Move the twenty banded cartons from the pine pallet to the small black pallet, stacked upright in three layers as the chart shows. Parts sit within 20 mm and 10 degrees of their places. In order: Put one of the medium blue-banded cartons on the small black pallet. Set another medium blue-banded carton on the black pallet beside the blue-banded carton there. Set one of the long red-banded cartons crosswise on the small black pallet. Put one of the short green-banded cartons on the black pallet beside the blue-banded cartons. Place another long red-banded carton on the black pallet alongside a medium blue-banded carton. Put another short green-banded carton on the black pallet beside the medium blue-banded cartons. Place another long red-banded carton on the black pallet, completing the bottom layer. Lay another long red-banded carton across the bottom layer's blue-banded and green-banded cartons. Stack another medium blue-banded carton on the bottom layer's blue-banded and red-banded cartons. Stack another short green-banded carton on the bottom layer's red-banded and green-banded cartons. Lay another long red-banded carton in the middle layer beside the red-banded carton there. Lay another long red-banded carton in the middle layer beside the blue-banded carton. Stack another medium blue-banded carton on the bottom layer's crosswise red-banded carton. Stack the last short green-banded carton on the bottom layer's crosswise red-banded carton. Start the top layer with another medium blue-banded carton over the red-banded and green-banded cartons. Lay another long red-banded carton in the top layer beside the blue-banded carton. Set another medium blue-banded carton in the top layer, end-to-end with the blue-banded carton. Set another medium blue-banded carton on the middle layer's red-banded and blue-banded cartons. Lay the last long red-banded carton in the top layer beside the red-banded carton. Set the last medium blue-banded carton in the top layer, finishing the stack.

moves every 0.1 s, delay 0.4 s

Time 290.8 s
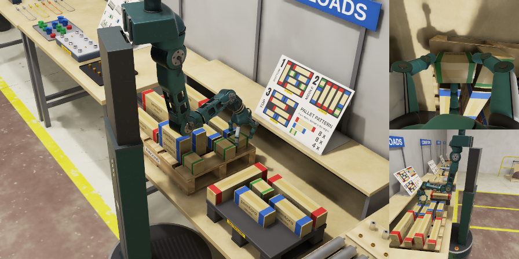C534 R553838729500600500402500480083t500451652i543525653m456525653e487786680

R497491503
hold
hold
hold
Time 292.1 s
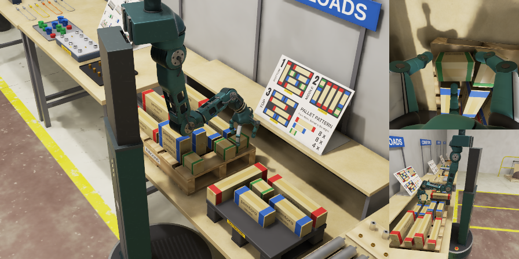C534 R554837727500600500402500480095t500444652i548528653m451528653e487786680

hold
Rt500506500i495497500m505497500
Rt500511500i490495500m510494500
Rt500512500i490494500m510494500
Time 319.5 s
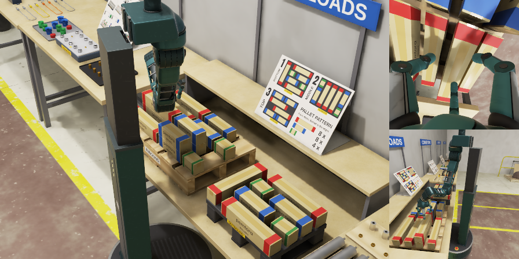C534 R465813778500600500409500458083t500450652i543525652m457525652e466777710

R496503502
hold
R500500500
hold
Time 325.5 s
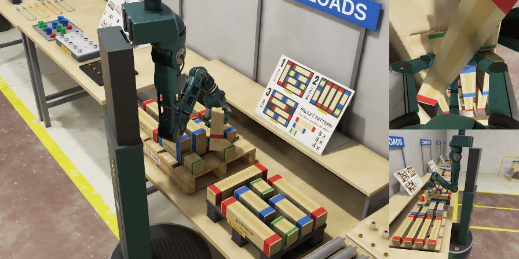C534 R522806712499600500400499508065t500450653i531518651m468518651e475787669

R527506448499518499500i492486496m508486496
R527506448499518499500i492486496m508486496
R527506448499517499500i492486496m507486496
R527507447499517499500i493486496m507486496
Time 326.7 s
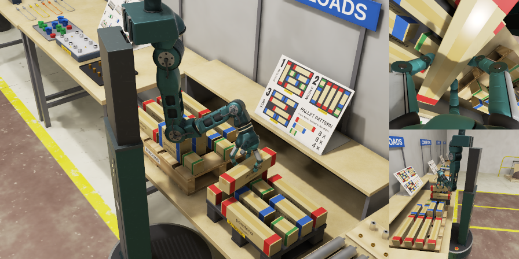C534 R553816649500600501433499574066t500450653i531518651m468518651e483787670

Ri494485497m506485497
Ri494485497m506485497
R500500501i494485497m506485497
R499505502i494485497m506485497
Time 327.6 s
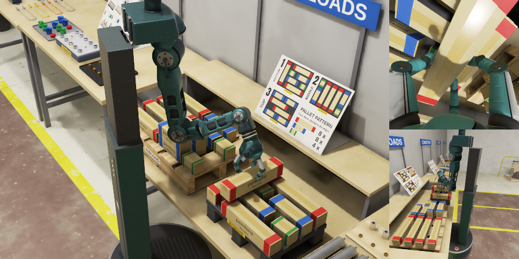C534 R556820643501600498441502581066t500450653i532518651m468518651e485787669

Ri494485497m505486497
Ri494486497m505486497
R499501500t500517497i496489498m504489498
R499500500t500506499i498496499m501496499
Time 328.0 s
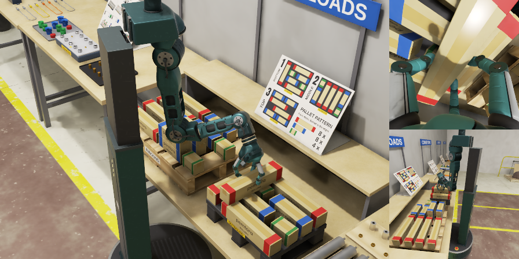C534 R556825644501600498441502581066t500450653i532518651m468518651e483787670

R500498500t500499500i501500500m499500500
R500497499t500499500i501501500m499501500
R500496499t500499500i502501500m498501500
R500493500t500499500i502501500m498501500
R500489501t500497500i503502500m497502500
R498482504500497500500i503502500m497502500
R495477509500493500500i502501500m498501500
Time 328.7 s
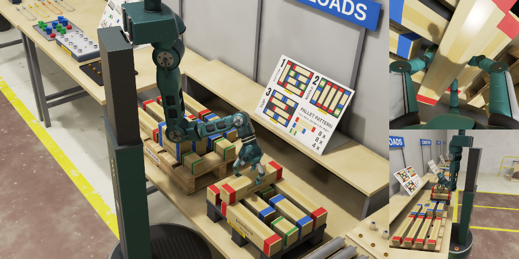C534 R556825644501600498441502581069t500447653i533519651m467519651e483787670

R489478521500488500500t500501500i507504501m494504501
R483484532500484501500t500503500m494504501
R478490541501481501500t500505500i506504501
R476493545501480501500t500505500m497502501
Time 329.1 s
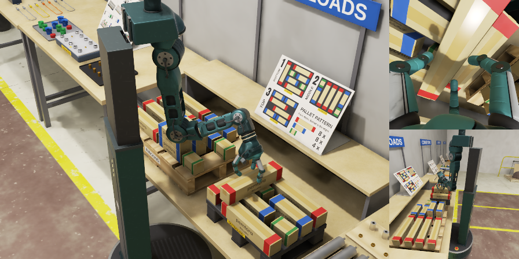C534 R556820644501600498440502580075t500444653i535520651m464521651e484787669

R474495547501480501500
R473497547501481502500
R472498548501481502500
R471499548501481501500
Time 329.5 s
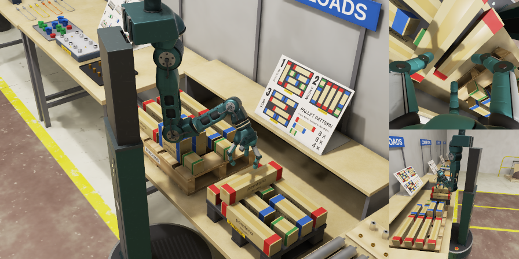C534 R550813656501600498424502565083t500446653i541524652m459524652e478787671

R470499547501480501500
R469500546501480502500
R469500544501481501500
R469501543502481501500
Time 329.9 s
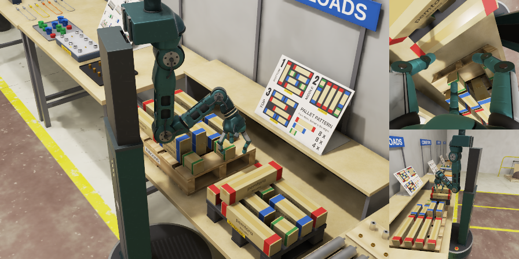C534 R539812676500600498409501542083t500450653i543525652m457525653e468787668

R468501542502481501500
R466501540501480501500
R466501539501480501500
R465502538502481501500
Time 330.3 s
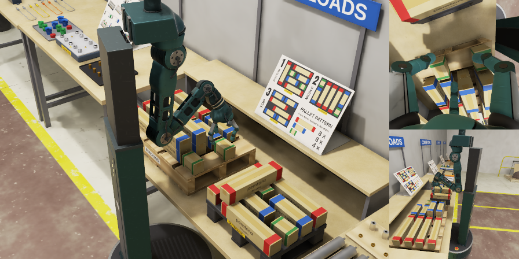C534 R526811695500600498401500515083t500450653i543525652m457525653e465786661

R465503537502481501500
R466504536502481501500
R468505533501481501500
R470505530501482501500
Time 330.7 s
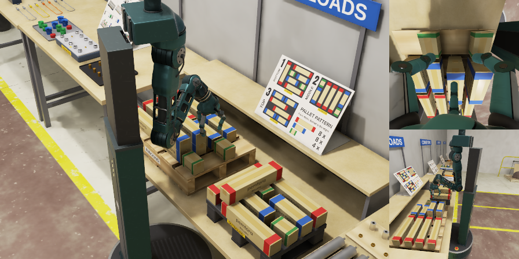C534 R513811711500600498401500487083t500450653i543525652m457525653e470786658

R476507523501484501500
R483508517501487501500
R489508510500491500500
R494505506500494500500
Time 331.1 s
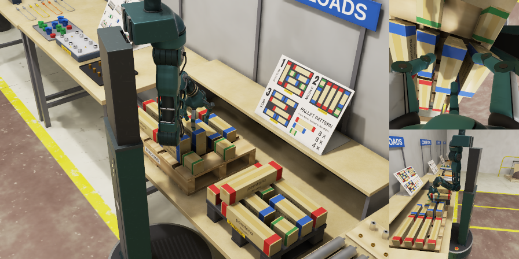C534 R499813726500600500408500460083t500450653i543525652m457525653e475787661

R497503503
hold
hold
hold
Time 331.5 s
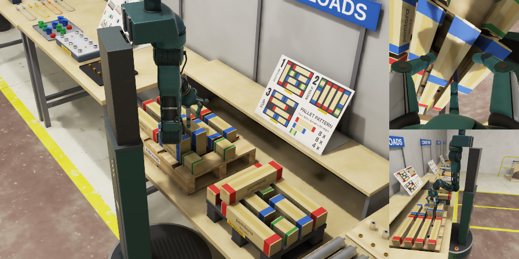C534 R491816733500600500417500444083t500450653i543525652m457525653e476787664

R501504500t500495500i505503500m495503500
R501509501t500492500i507504500m493504500
R501515501t500493500
R501519500
R500517500
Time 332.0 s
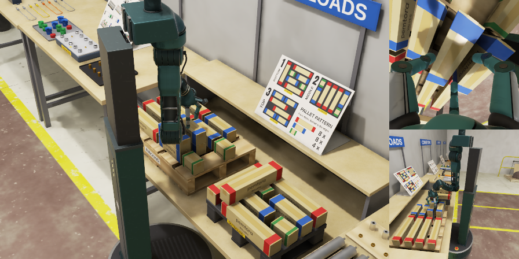C534 R490817734500600500419500441083t500450653i543525652m457525653e477787664

R500511500
R500505500
hold
hold
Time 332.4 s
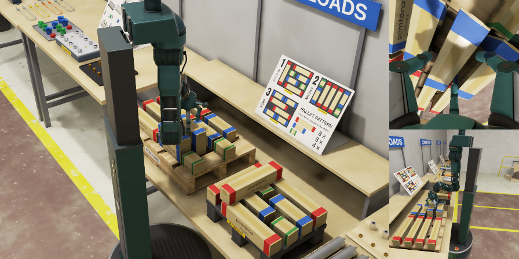C534 R491822734500600500419500441098t500442653i549528652m451529653e476787662

R500500500
Rt500503500i497498500m502499500
Rt500509500i492496500m507496500
Rt500512500i489494500m510494500
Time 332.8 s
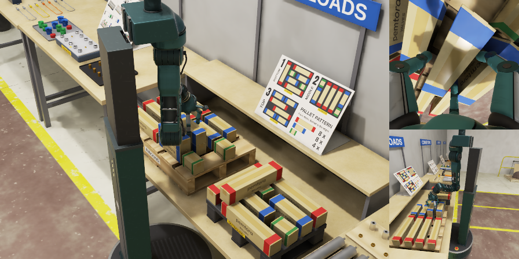C534 R491825734500600500419500442098t500442653i549529652m450529653e476787661

Rt500511500i489494500m510494500
Rt500511500i490494500m510494500
Rt500499500i501500500m510494500
Rt500501500i499499500m501499500
Rt500509498i490494498m508495498
Rt500517497i481489495m516490495
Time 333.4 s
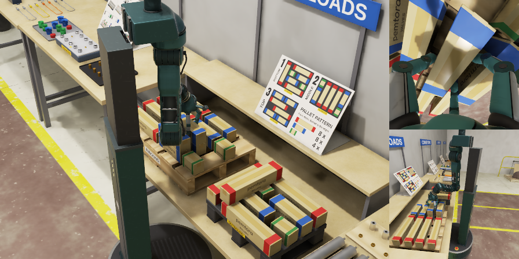C534 R491825734500600500419500442079t500452653i541523652m458524653e476787661

Rt500522495i477487493m523487492
R500499500i480489494m520488493
R500493500i484491495m516490495
R500485500i487492496m512492497
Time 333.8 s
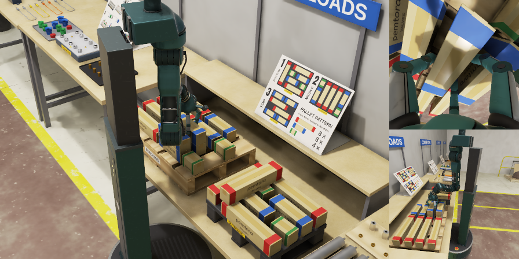C534 R490825734500600500419500441075t500451653i539522652m462522653e476787661

R500473501i488492496m511492497
R501464500i488491496m511491496
R503462498500501500500i488491496m511491496
R508466495500504500500i489490496m510490496
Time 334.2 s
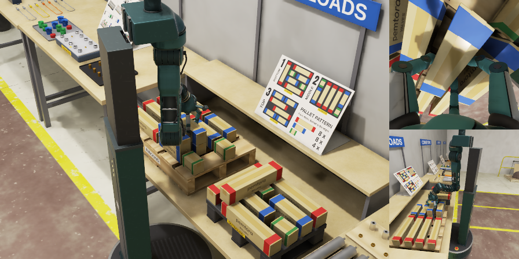C534 R490824734500600500419500442065t500450653i531518651m469518651e476787661

R522477487500510500500i489490496m510490496
R537487478500516500500i489489496m510489496
R546497470499518500500i489489496m509489496
R548501467499518500500i490488496m509488496
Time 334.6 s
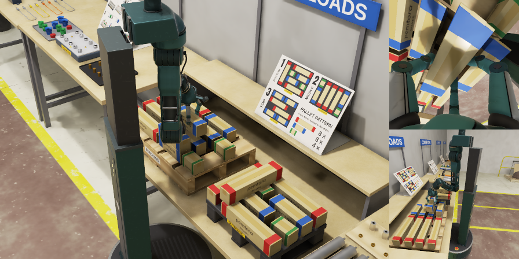C534 R491812734500600500419500442065t500450653i532518651m469518651e476787666

R548503465500518499500i490488496m509488496
R546502464500517499500i490488496m509487496
R544501462499516499500i490487496m508487496
R543499460499515498500i491487496m508487496
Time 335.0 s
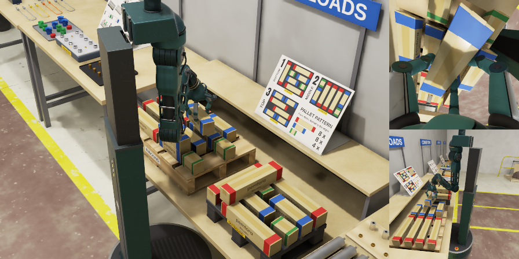C534 R504805726499600500409499458065t500450653i531518651m469518651e475787667

R542498457500515498500i491487496m508487496
R540497456500515499500i491487496m507487496
R539496455499515499500i492487496m507486496
R538495455499514499500i492487496m507486496
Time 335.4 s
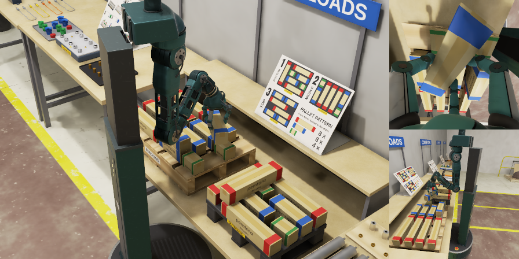C534 R523806711498600500402498482065t500450653i532518651m469518651e472787666

R538495455499514499500i492487496m506486496
R537495454499514499500i493486496m506486496
R537495453499514499500i493486496m506486496
R537496453499514499500i494486496m505486497
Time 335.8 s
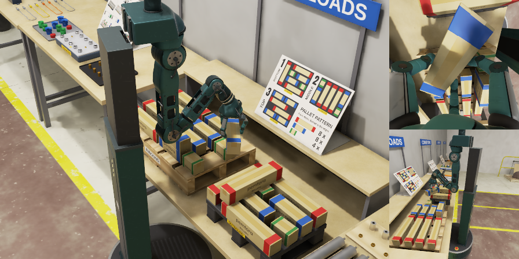C534 R539805693499600501400499503065t500450653i532518651m469518651e474787670

R536497453499513499500i494486497m505486497
R536498452499513499500i494486497m505486497
R535499452499513499500i494486497m505486497
R535500452499513499500i494485496m505486497
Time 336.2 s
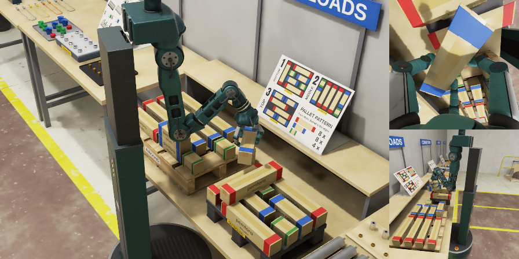C534 R554804674499600501403499523065t500450653i532518651m469518651e486787672

R534502453500512499500i495485496m505486497
R534504452500512499500i495485496m505486497
R534507452499512499500i495485497m505486497
R533509452499512499500i495485497m505486497
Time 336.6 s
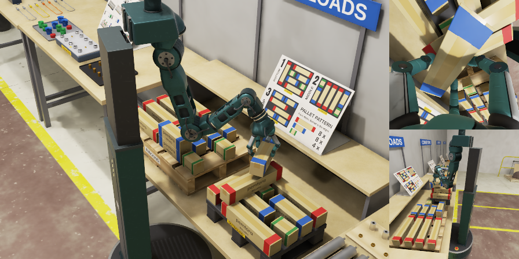C534 R568803654499600500409499541065t500450653i532518651m469518651e500784668

R533511453499512499500i495485497m505486497
R532513452499512499500i495485497m505486497
R531515454499513499500i495485497m505486497
R529516456499513498500i495485497m505486497
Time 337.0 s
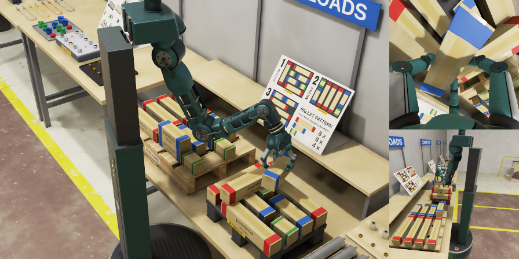C534 R582805634499600501417499556065t500450653i532518651m469518651e512779660

R525516463498511498500i495485497m505486497
R520516470498510498500i495485497m505486497
R514513480498508498500i495485497m505486497
R509510489498505498500i495485497m505486497
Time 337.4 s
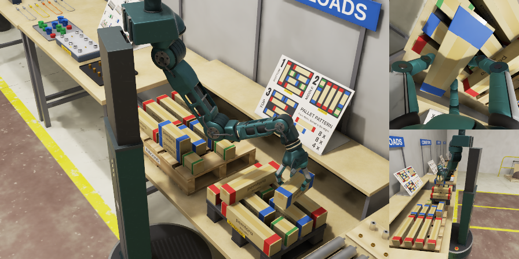C534 R595811614499600501428498570065t500450653i532518651m469518651e524770651

R504505496i495485497m505486497
R502501499499501499500i495485497m505486497
Ri495485497m505486497
Ri495485497m505486497
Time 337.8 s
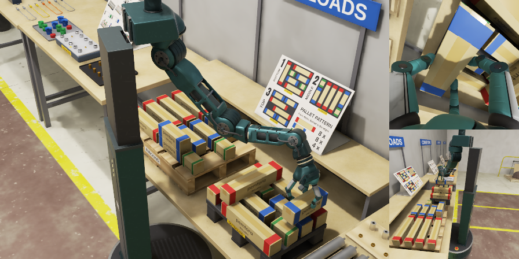C534 R603818601500600500439500579065t500450653i532518651m469518651e532761644

R500500501i495485497m505486497
R499506502t500523495i495485497m505486497
R499512503i495485497m505486497
R499515502i495485497m505486497
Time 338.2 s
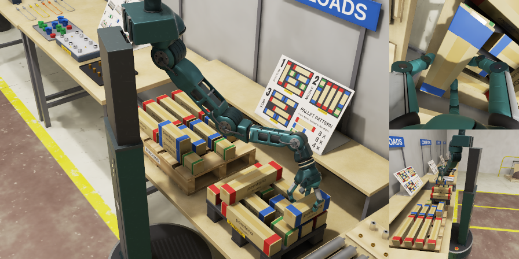C534 R604819599501600498441502581065t500450653i532518651m469518651e533759643

R500512501i495485498m505486498
R499507500i495485498m505486498
Ri495485497m505486497
Ri495485497m505486497
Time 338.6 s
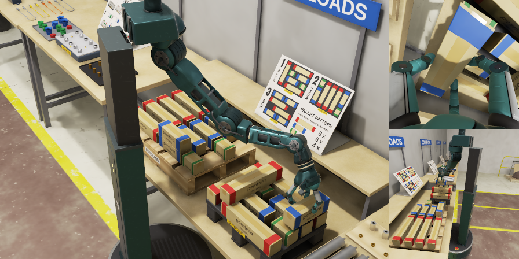C534 R604823600501600498441502581065t500450653i532518651m469518651e533760644

R499500500500499500500i495485497m505486497
Ri495485497m505486497
Ri495485497m505486497
R500501500t500517497i494493498m504490498
R500500500t500506499i499496499m501496499
